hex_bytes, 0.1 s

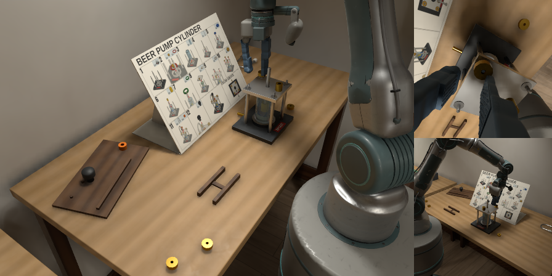R 165 521 981, 6 98 -20, 92 -13 -37, 31. Base. Camera 695, 0 62 78, 100 0 0

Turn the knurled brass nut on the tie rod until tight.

7F57CD7FA800800800A66800800800
